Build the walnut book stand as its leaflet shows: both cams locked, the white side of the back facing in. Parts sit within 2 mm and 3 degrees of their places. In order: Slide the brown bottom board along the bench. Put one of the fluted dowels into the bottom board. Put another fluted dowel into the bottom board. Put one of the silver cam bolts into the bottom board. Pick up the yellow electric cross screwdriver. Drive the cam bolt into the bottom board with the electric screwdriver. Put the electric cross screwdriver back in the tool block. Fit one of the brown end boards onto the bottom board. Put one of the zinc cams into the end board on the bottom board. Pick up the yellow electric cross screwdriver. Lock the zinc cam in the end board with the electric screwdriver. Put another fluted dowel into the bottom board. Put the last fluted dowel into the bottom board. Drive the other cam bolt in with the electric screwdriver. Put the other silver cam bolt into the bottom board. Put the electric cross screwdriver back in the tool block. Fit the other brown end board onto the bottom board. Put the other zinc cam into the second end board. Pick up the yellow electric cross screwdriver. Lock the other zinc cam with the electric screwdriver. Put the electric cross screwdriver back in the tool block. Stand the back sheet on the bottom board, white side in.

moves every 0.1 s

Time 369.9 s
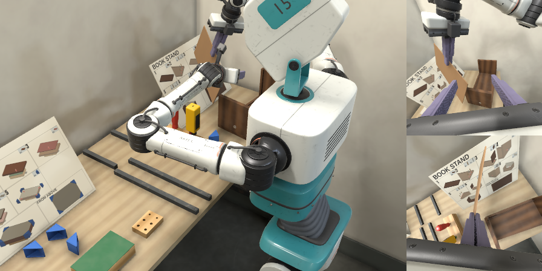C536 R508703660472594518593523528002e595671643 L521698616529542586595500468090e459680496

R528501525487530496500e502496499
R528502526488530495500
R528501527490531494500
R529501527491531494500
R530501526492531493500
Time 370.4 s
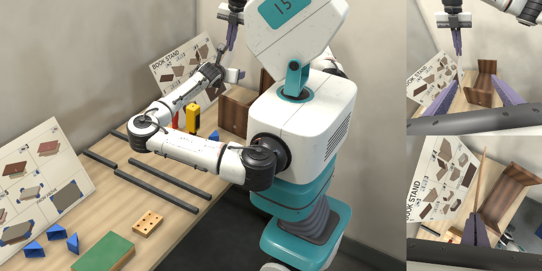C536 R524704675490599508593512466002e594669643 L521698616529542586595500468090e459680496

R530503526492530493500
R532510525493525494500
R532516523495519496500
R521512514498510498500
R507504505500503499500
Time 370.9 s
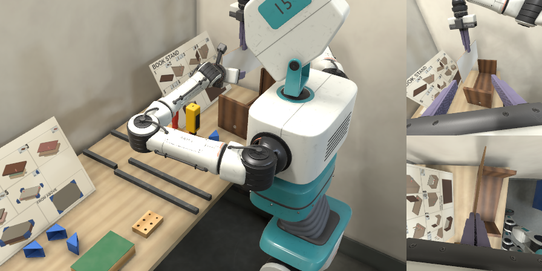C536 R538709685499600499576500435002e593670643 L521698616529542586595500468090e459680496

hold
R499499499
hold
hold
R503504497
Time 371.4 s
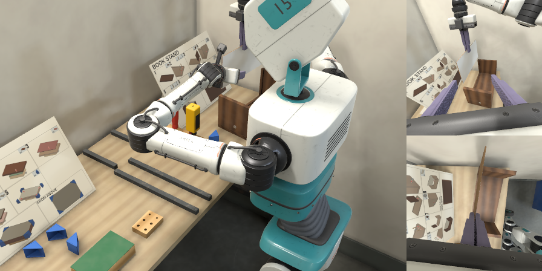C536 R538709685500600500576500435002e593670643 L521698616529542586595500468090e459680496

R506509494499499500500e512503501
R507511493e514504501
R506510494e514505500
R504509496
R501507498
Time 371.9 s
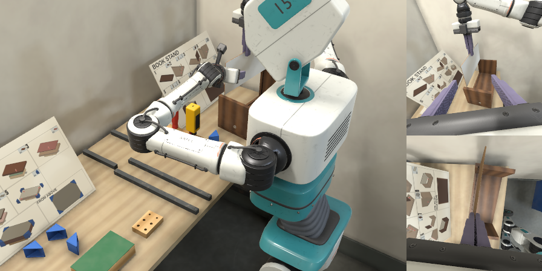C536 R541715682500600499577500436002e600672644 L521698616529542586595500468090e459680496

R500505500
R500504500
hold
L500500500
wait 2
R500503500500500500510
